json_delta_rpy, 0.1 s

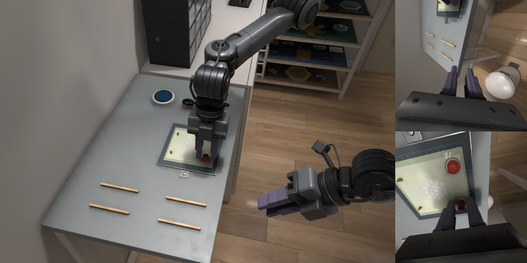R 312 -84 30, 10 14 -98, -84 54 0, 27. L 259 135 90, 62 -36 -69, -60 35 -72, 20. Base. Camera 498 385 641, -23 -65 -72, -94 33 0

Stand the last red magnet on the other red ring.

{"right": {"grip": 0.40}}
